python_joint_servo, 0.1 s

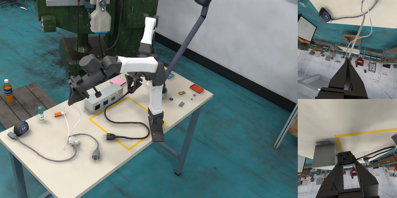R joints 76 0 122 20 109 21, 188 54 924, 46 48 -75, -74 67 -2, 32. L joints -17 9 74 42 94 8, 510 445 1135, 77 31 -56, -42 90 -7, 2. Camera 418 1539 2039, -18 -77 -61, -98 12 13
right.servo_j([1.334, 0.004, 2.127, 0.355, 1.907, 0.369])
right.gripper.move(0.032)
left.servo_j([-0.297, 0.150, 1.290, 0.725, 1.646, 0.134])
left.gripper.move(0.002)

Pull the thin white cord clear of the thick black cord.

right.gripper.move(0.028)
left.servo_j([-0.297, 0.200, 1.377, 0.652, 1.681, 0.170])
left.gripper.move(0.000)
